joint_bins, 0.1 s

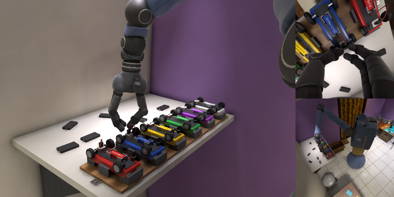R joints 16 126 -44 126 -45 18 100, 396 -668 889, 7 10 -99, 96 25 10, 3, tips 0 -13 174, 15 18 178, -15 6 174. Torso joints 589. Base. Camera 356 109 1231, -4 -95 -31, -100 3 3

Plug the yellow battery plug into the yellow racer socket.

125 127 131 123 127 130 119 18 128 127 128 128 128 128 128 130 128 128 128 128 128
